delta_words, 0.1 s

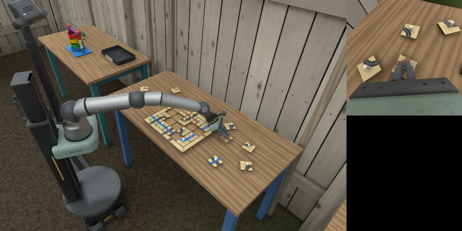R 304 1000 1015, 63 74 -21, -32 0 -95, 10. Base. Camera 1809, 0 64 77, 100 0 0

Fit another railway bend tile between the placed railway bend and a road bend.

R up 7 close 10 B500500500
